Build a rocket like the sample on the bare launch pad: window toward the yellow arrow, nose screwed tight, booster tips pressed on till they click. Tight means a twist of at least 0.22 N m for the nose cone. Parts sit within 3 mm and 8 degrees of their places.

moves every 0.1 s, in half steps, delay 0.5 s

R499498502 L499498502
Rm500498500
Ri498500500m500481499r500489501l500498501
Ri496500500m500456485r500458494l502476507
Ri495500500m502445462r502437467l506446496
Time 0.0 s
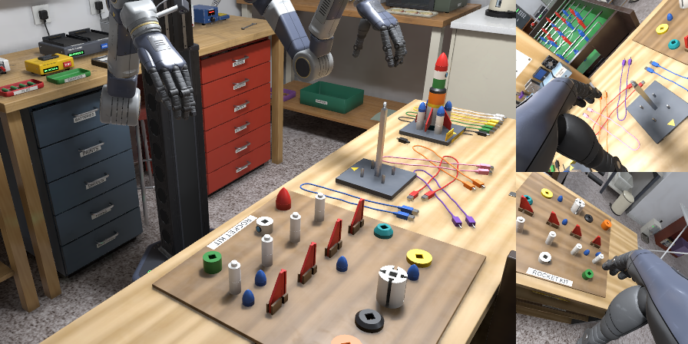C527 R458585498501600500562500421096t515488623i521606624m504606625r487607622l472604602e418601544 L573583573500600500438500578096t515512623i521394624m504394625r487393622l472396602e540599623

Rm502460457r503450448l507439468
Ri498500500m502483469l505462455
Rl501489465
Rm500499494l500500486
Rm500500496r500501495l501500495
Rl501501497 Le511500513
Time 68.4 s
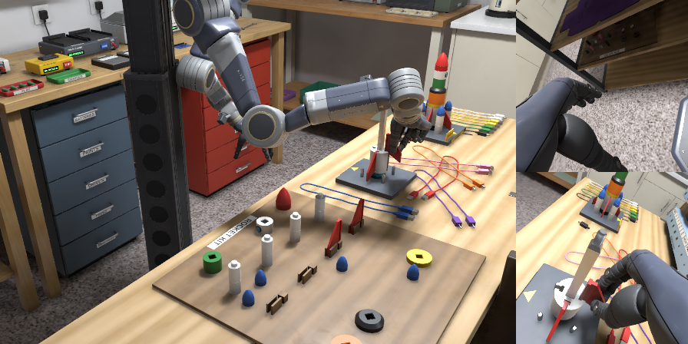C527 R584629540486597522566492575001t515537624i523553626m506553625r490543556l478542551e504605515 L495693664500600500401500514096t515512623i521394624m504394625r487393622l472396602e456602608

R499520502
hold
hold
hold
Rt500509497i499495498
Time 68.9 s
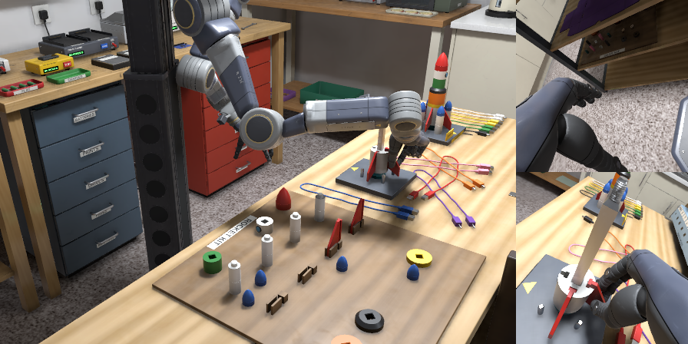C527 R584639540487596524565490576001t515537624i523553626m506553625r490543556l478542551e503607517 L495693664500600500401500514096t515512623i521394624m504394625r487393622l472396602e456602608

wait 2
Rt500505499i500498499m500498499
Rt501500500i499500500m500499500
Rt500498500i500501500m500501500
R501498498t500497500i500503500m500503500
R512486490t500496500i500504500m500504500
R524468481t500492500i500511500m500510500r500499502l500499501
R528440472500502500500t500494500m500509500r500497503l501497503
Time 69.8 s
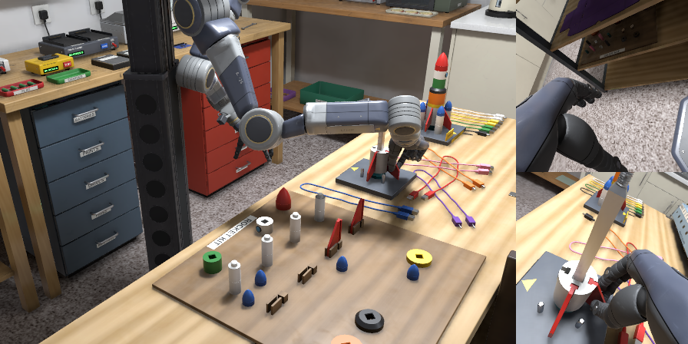C527 R584641540487596524565490576001t515537624i524553626m506553625r490543556l478542551e502607517 L495693664500600500401500514096t515512623i521394624m504394625r487393622l472396602e456602608

R526422464500508500500t500497500m500507500r500499505l501498505
R501432451500520500500r500499503
R471454438499530502500r500501505l500500502e462510473
R452478437498536504500r500499505l500501503e442526481
R445494442499538502500
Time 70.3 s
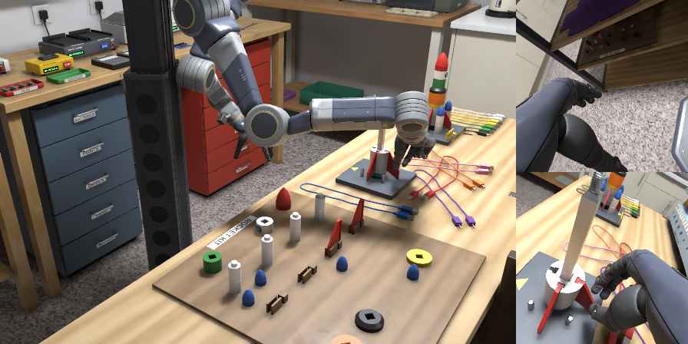C527 R588637536487596524565490576016t515530624i524561626m506561625r490542557l478541551e505604516 L495693663500600500401500514096t515512623i521394624m504394625r487393622l472396602e456602608

R443500445501538503500r500500502l500500502
R445500446500538504500r500500501l500500501
R445500446498538504500
R443502445498538504500l501500501
R443500445500538504500
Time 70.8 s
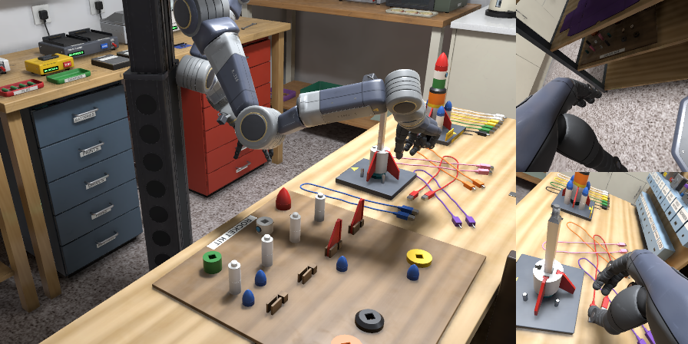C527 R582624520493596526583491555022t515528624i524565626m506565625r490540565l478540558e498605510 L495693663500600500401500514096t515512623i521394624m504394625r487393622l472396602e456602608

R443500445500538504500
R443500445501538503500l500499501
R443500445501538503500
R445500446500538504500
R445500446500538504500
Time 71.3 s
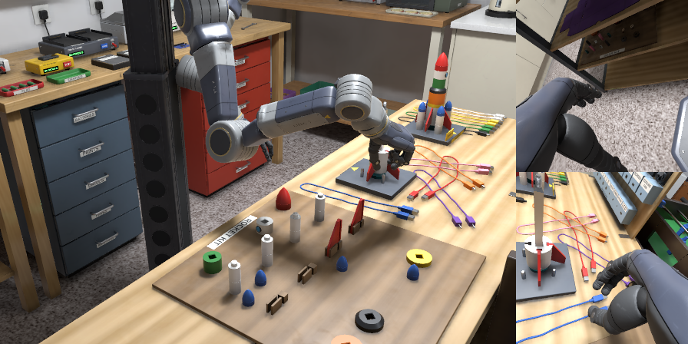C527 R568624506499596528597494524022t515528624i524565626m506565625r490540566l479540559e486612514 L495693663500600500401500514096t515512623i521394624m504394625r487393622l472396602e456602608

R443500445501538503500
R443500445501538503500
R443500445501538503500
R445500446501536503500
R447504445501536503500e483504507
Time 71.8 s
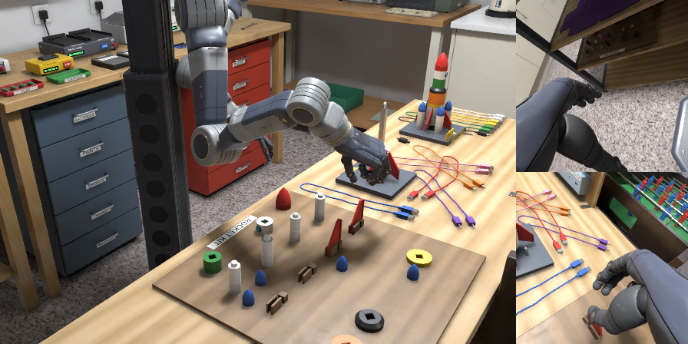C527 R553625491507596528599497488022t515528624i524565626m506565625r490540566l479539560e476617520 L495693663500600500401500514096t515512623i521394624m504394625r487393622l472396602e456602608

R453510448501534503500
R471522460502524501500
R492530476500514500500
R501522489
hold
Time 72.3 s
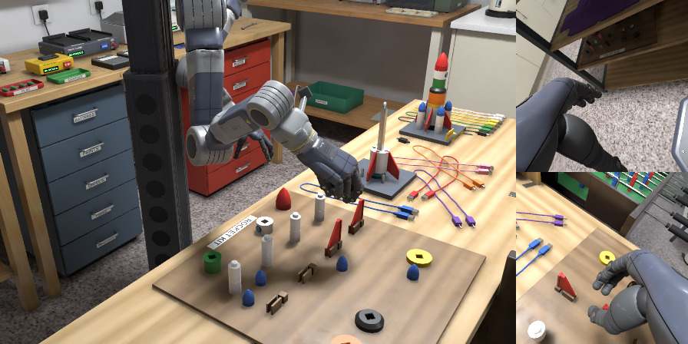C527 R538625475514596525589499454022t515528624i524565626m506565625r490540566l479539560e472619525 L495693663500600500401500514096t515512623i521394624m504394625r487393622l472396602e456602608

hold
hold
hold
hold
hold
